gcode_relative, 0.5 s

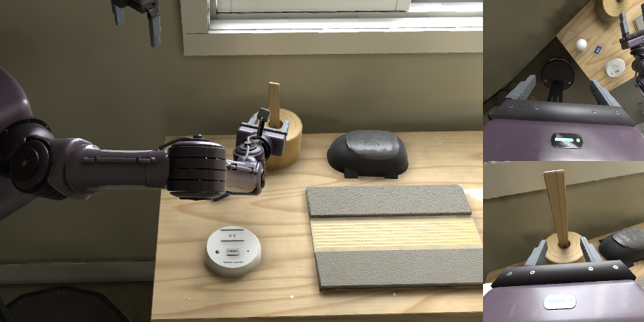R 629 -290 167, 86 44 -28, 45 -89 0, 66. L 441 -50 414, 0 0 -100, 0 -100 0, 110. Camera -255 -1007 1176, 52 48 -71, 68 -73 1

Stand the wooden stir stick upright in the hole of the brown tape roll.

T1 G91 G1 X-41.5 Y-19.4 Z25.7
T2 G91 G1 X0.2 Y0.7 Z-0.1
